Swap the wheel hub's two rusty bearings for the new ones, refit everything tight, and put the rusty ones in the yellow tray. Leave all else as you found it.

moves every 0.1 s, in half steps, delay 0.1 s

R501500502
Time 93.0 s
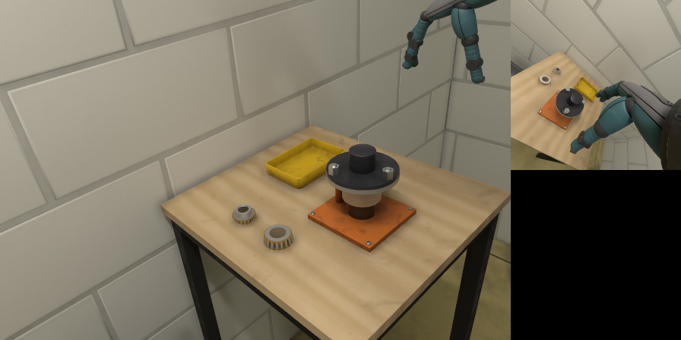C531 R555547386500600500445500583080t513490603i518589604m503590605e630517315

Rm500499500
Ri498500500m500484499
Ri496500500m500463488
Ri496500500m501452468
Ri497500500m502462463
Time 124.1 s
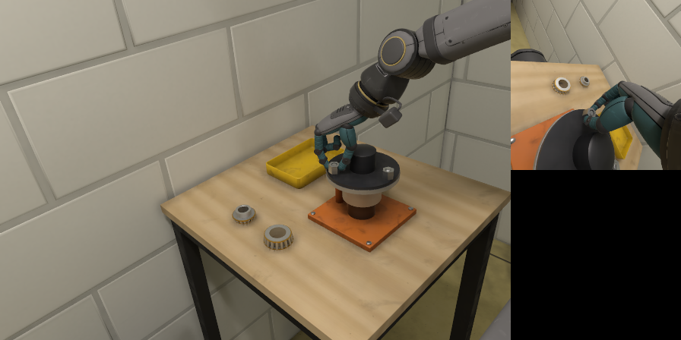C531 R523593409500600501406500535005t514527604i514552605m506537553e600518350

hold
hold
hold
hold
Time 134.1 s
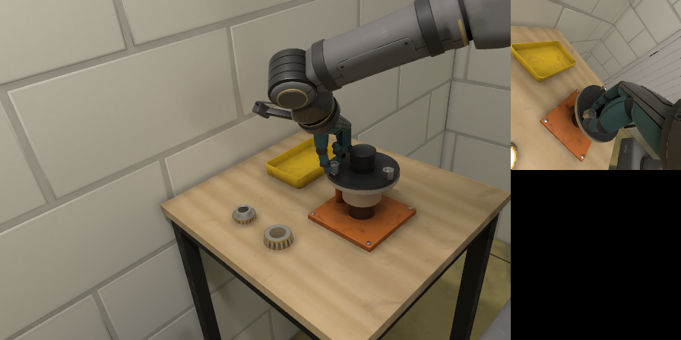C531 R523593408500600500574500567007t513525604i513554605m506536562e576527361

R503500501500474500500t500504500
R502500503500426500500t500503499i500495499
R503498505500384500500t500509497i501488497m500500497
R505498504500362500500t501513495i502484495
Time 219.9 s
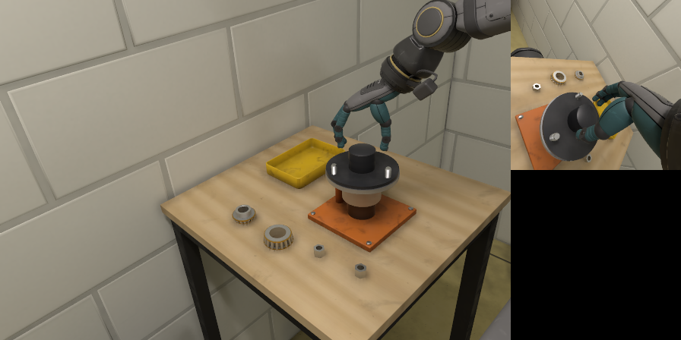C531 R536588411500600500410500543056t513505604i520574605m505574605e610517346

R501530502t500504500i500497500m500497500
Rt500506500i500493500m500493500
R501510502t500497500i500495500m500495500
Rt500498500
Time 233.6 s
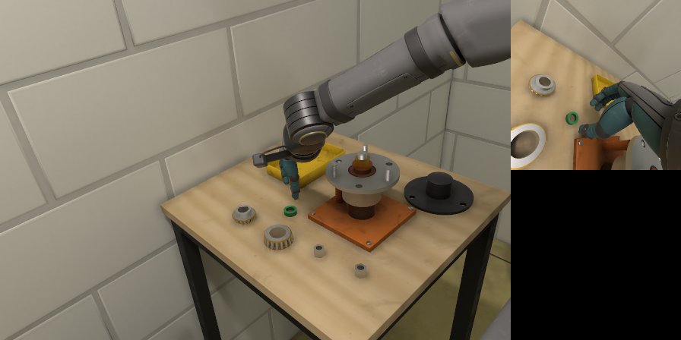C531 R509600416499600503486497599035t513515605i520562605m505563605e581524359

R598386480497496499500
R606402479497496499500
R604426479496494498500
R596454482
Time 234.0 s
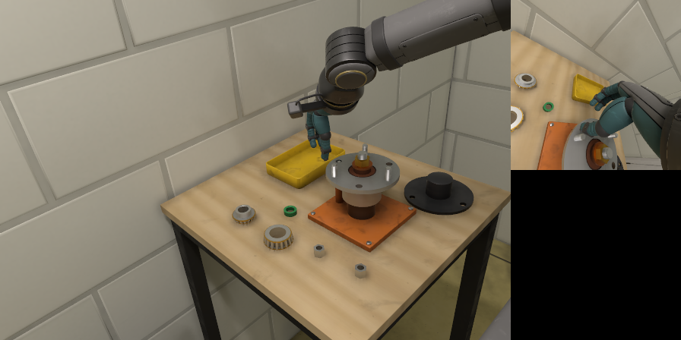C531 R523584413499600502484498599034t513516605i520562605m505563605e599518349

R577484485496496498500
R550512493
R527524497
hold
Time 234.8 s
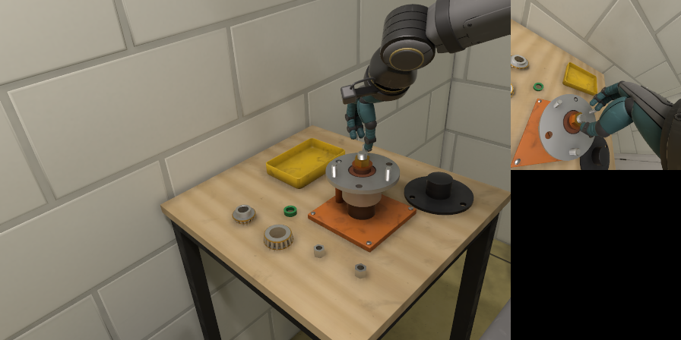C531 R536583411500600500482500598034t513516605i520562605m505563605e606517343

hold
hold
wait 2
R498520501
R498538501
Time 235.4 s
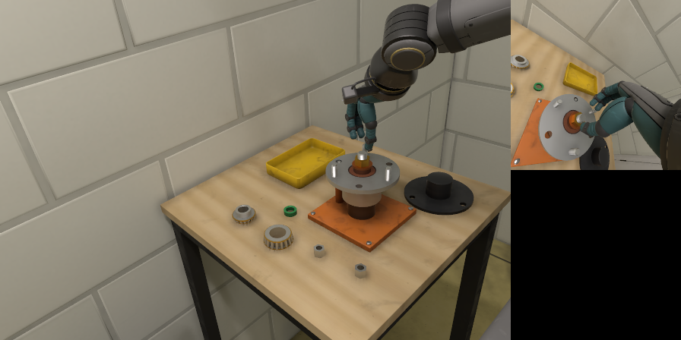C531 R536584411500600500481500598034t513516605i520562605m505563605e606517343

R498554501
R499552503t500503500i500498500m500497500
R501538502500498500500t500509500i500492500m500492500
R501520502t500505500i500495500m500495500
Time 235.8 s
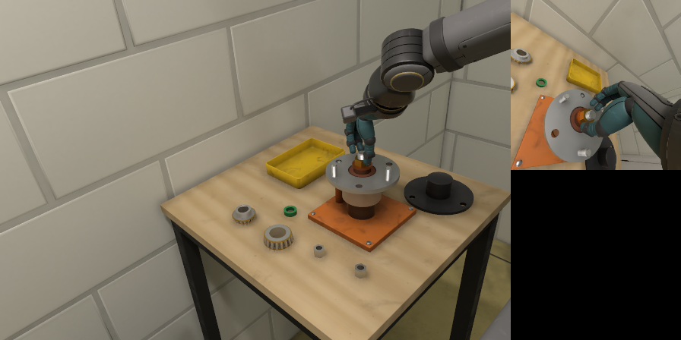C531 R536593411500600500481500598025t513520605i520558605m505558605e604517345

Rt500509498i500496499m500496499
R501502502500494500500t500502500i500498500m500498500
R500500500499462498500t500500499i500501500m500499500
R500500500497426499500t501510497i499495499m500495498
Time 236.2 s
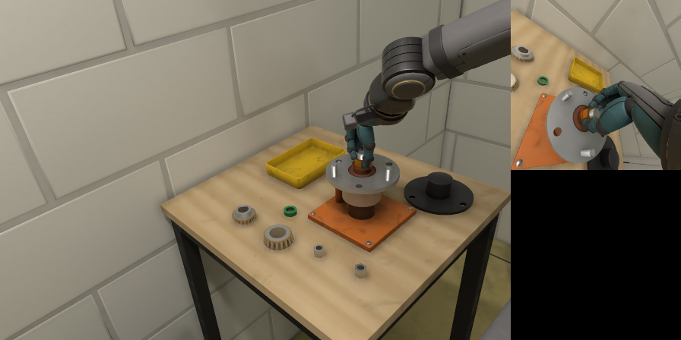C531 R536593410500600500476500597022t513522605i520557605m505557605e604517344

R501500502500408500500t502521493i499489497m500490496
R499498503501408502500t502526490i498486496m500487495
R499498503502416503500
R499498503501420502500i498486495
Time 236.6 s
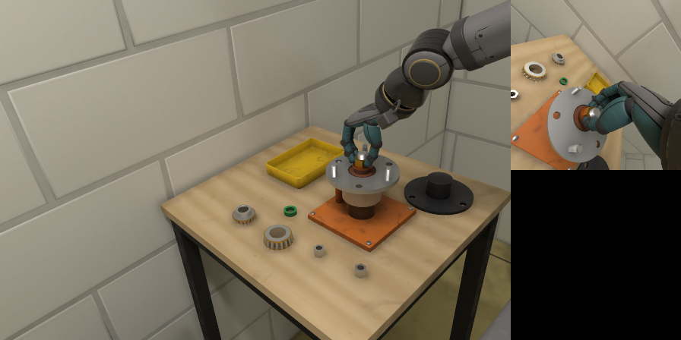C531 R536593410500600499427500569017t515525604i520555605m505555604e609517344

R499498503500416500500
R499500503499406498500
R499498503500388500500i498489496m499488495
R498498504501372502500
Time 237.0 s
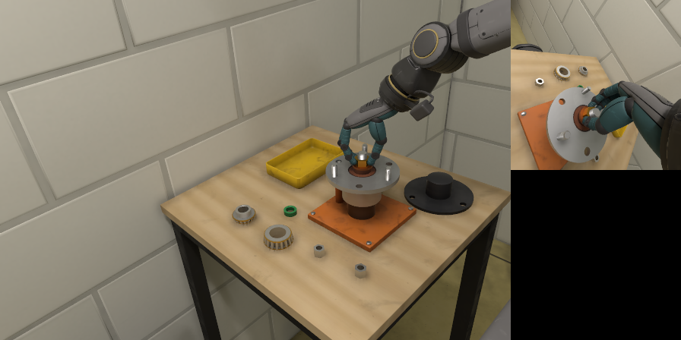C531 R536593410502600499404502530016t515526604i520554604m505555605e606517349

R497498502501360504500
R497498502499354503500
R497498502498352501500t498525490e386546574
R497498502498352501500
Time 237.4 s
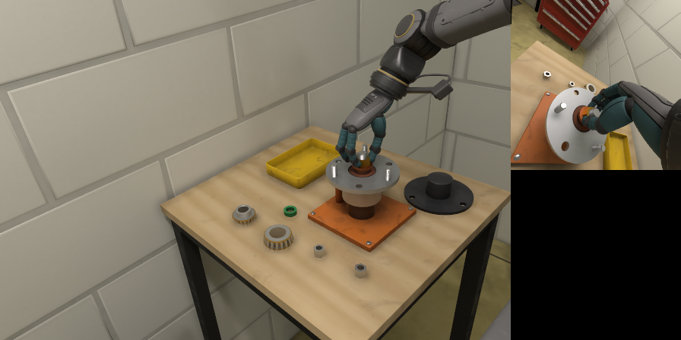C531 R536593411501600501418501442016t516525604i520554604m504554604e589521359

R498498501498354501500
R498498501497354499500
R497498499497354499500
R497498499499362498500t496524489
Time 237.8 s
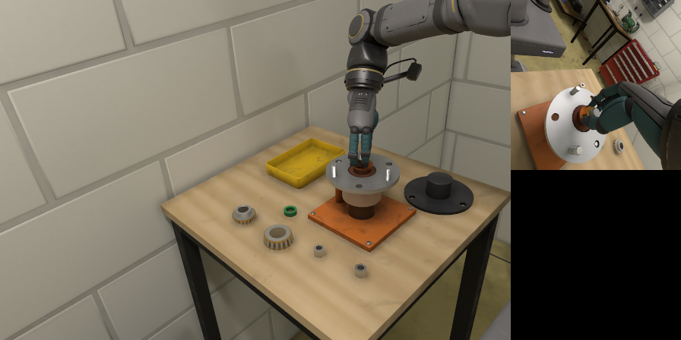C531 R536593411500600501488501401016t516526604i520554605m504554605e576531370

R497498499497402499500
R497498499499446498500t496519493i499492497m500491496e489518517
Rt499506498i499497499m500497499
R499498498499502498500t500499500i499500500m500500499
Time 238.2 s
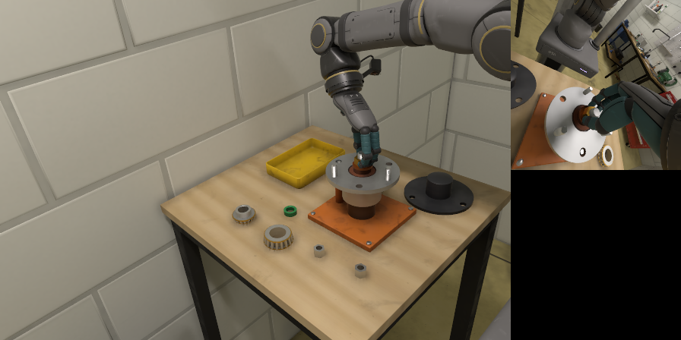C531 R536593411499600500520500402016t516525604i521554605m504555605e572535373

R499498498499546498500t500498500i500501500m500501500
R499498498499592498500t500498500i500501500m500502500
R500498500499628498500t500498500i500502500m500502500
R500498500500642500500t499494500i500505500m500506500
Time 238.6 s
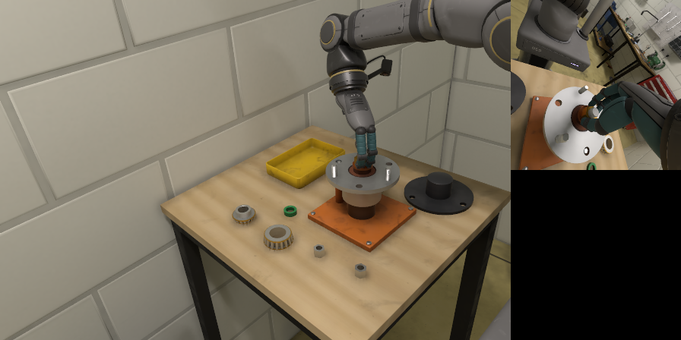C531 R535593411500600501481501402022t516522604i521557605m504557605e577531371

R502498499500644500500t498493500i499507500m501505500
R502498499500646500500t497493500i500505500
R503500501498644501500t497497500i500502500m501502500
R501500502498644501500t498500500
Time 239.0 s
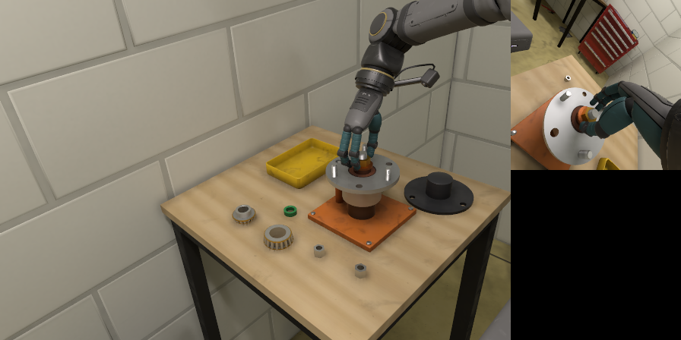C531 R535593411500600500409500458035t513515604i520563605m505562605e590521360

R501500502500642500500
R503500501500640500500
R501500502500630500500
R499498503501618502500
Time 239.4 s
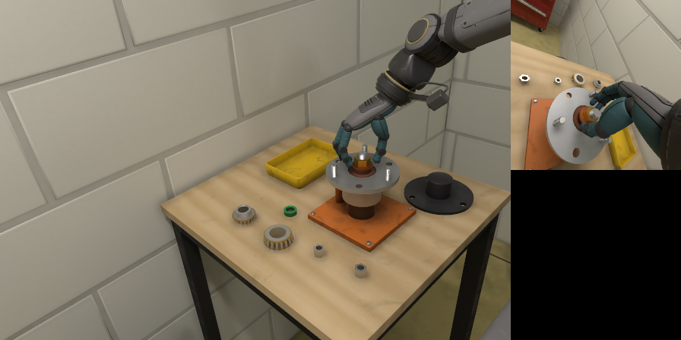C531 R536593410501600499404502526034t513516604i520563605m505562605e605517349

R497498502501604502500
R497496502502594503500
R497498502501590502500
R498500501500592500500
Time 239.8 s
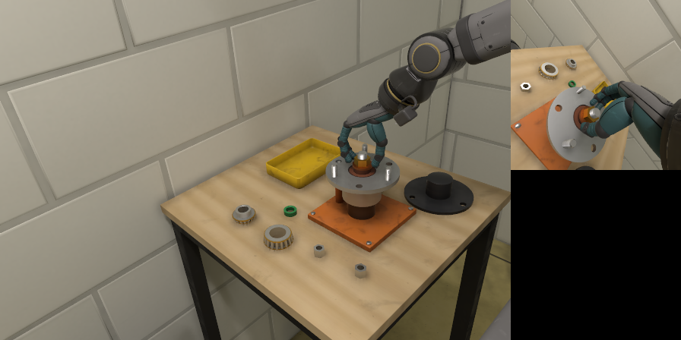C531 R536593410500600499437501578034t513516604i521563605m505562605e608517343

R499500503500604500500
R501498504502616499500
R500496507504600499500t500506500i499495500m500495500
R499496506504564502500t500511500i499489500m500489500
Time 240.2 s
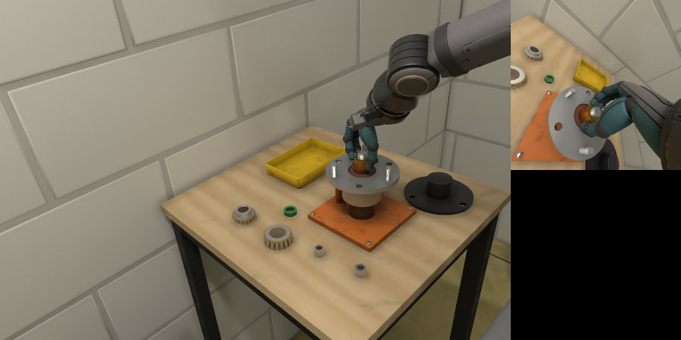C531 R536593410501600499486501599032t513517604i520562605m505562605e603517345

Rt500511500i500489500
R501500502t500503500i500499500m500499500
R501500502500476500500t501511497i499497499m500496498
R500502500499434498500t502521492i498492497m500491495
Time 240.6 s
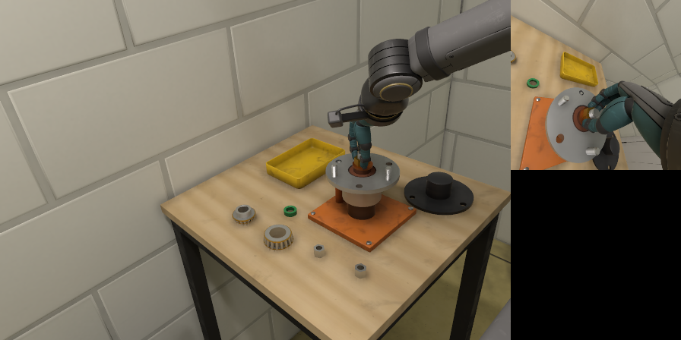C531 R535593410500600500496500600020t513523604i520556605m505556605e602517346

R501502502499402498500t503525490i498489496m499488495
R501500502500392500500t502523490
R502498503501398502500t501524490i499487496m499486495
R501498504501406502500
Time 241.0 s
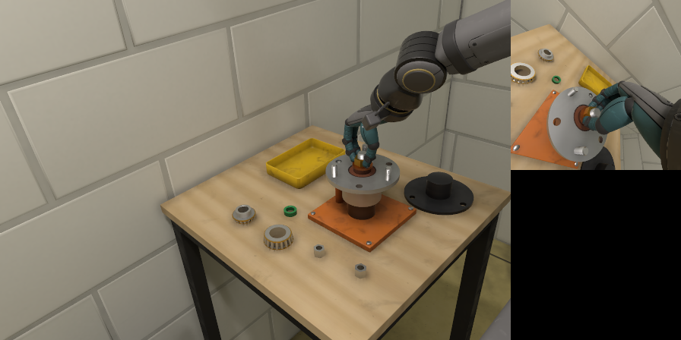C531 R536593410501600499443501582016t515526603i520555604m504555605e607517342

R501498504501410502500
R501500504500408500500
R501500504498402501500
R498500504498386501500
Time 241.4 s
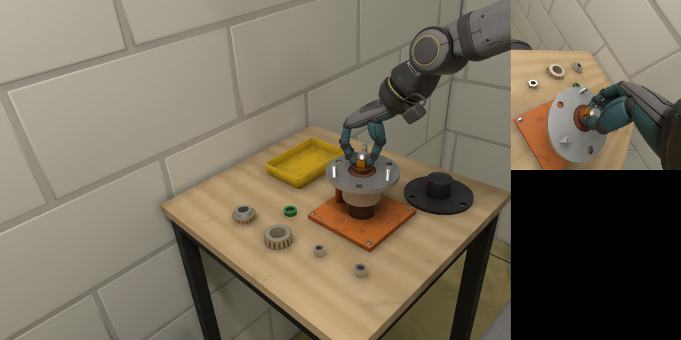C531 R536593410502600500410502543015t515526604i521553605m504555605e607517347

R498498504499370503500t499524490i498489496
R498498504501358504500
R498498504499354503500
R497498502499354503500e396544579
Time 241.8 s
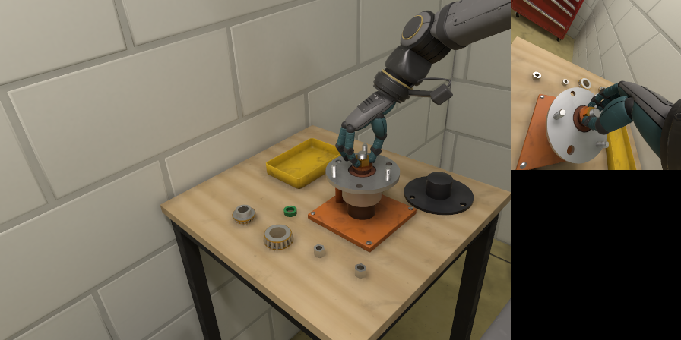C531 R536593410501600501409501459015t516525604i521553604m504554605e594520357

R497498502498354501500t498525490i497490497
R497498502498354501500
R497498502497354499500
R496500501499354498500
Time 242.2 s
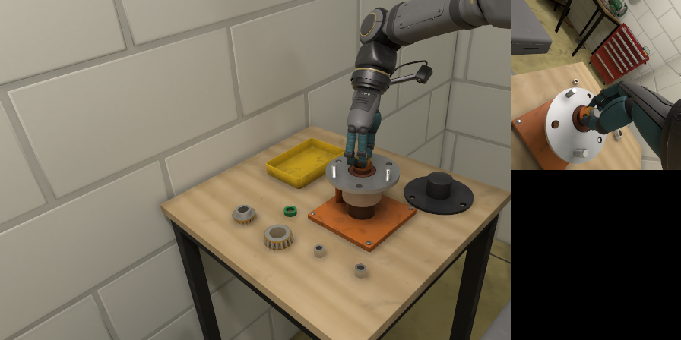C531 R536593411500600501460501409016t516525604i520554605m504554605e580528369

R496500501499366498500t496525489m501488494
R497498499499406498500
R497498499499450498500
hold
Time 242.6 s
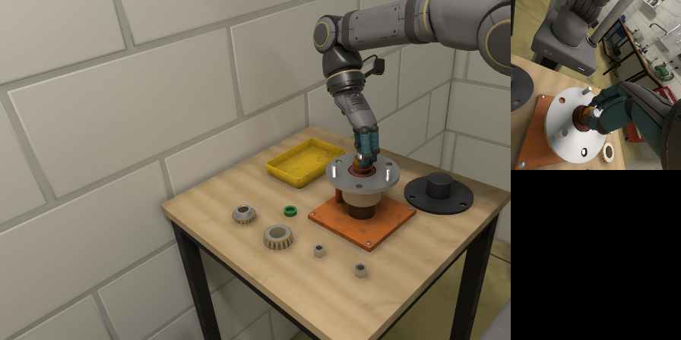C531 R536593411500600500519500402016t514526604i520554605m505555605e573535373

hold
hold
R500500500
hold
hold
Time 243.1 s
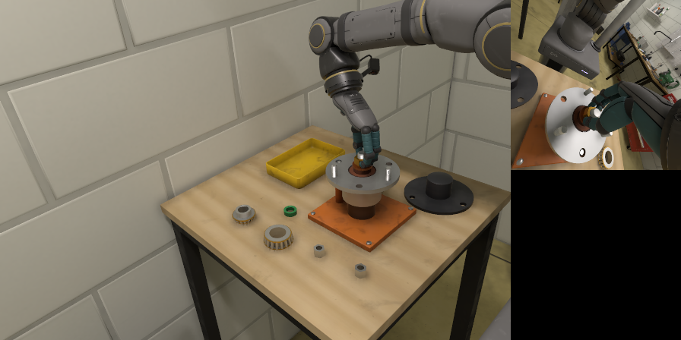C531 R536593411500600500521500402016t513526604i520554605m506556605e573535374

hold
R496498498t498519492i499491497m499488495
R495498496500508500500t499508498i500497499m500495499
R495498496500546500500t501500500i500501500m500501500
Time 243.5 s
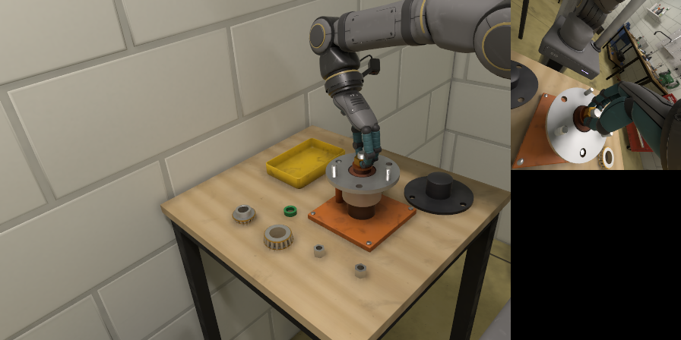C531 R536593411500600500521500402016t512525604i520553605m505556605e573535374

R495500496500590500500t500499500i499502500
R496500498500626500500t500499500i499502500m500502500
R497498499499642498500t499499500i499502500m500503500
R500498500497646499500t499496500i500504500m500505500
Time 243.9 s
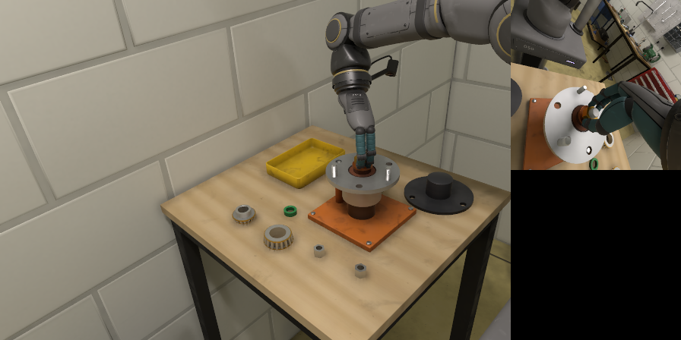C531 R535593411500600501462501407023t513522604i520556605m506558605e580529370

R503498501498646501500t500493500i500506500m500505500
R503498501500646500500t501493500
R503498501500644500500
R503500501500644500500t500499500
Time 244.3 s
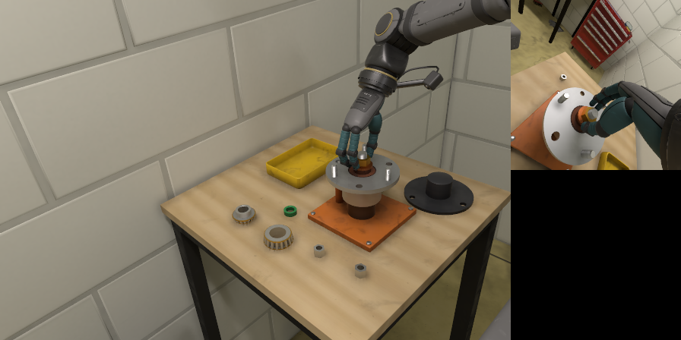C531 R535593411501600500406501467035t513515605i520562605m506562605e594520357

R503500501500642500500t500501500
R501500502500632500500
R499498503501618502500
R498496504502602503500
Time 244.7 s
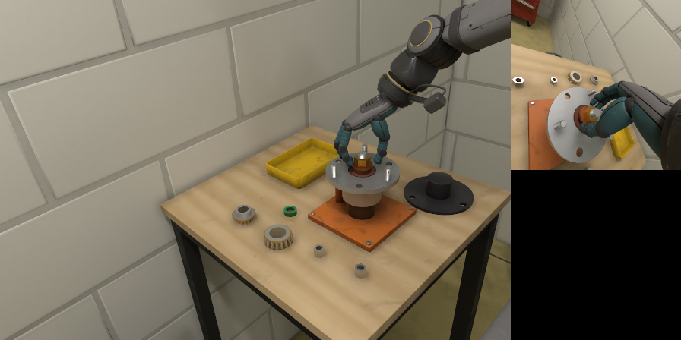C531 R536593410502600499409502542034t513516604i520562605m506563605e607517347

R497496502502592503500
R497498502501590502500
R498500501500594500500
R499500503500604500500
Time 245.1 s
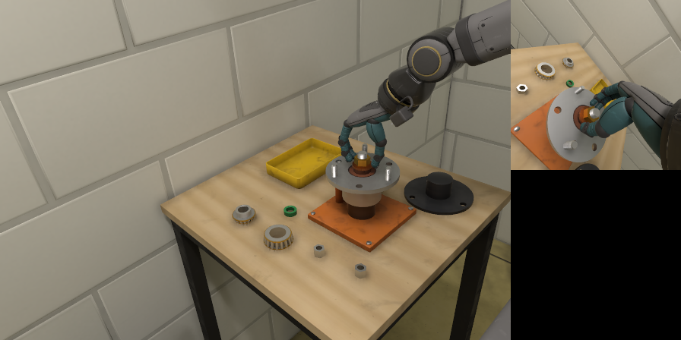C531 R536593410500600499437501578034t513516604i520562605m506563605e607517343

R501498504502616499500t500501500m500499500
R499496506503600501500t500506500i500494500m500494500
R499496506504564502500t500512500i500489500m500488500
Rt500503500i500497500m500498500
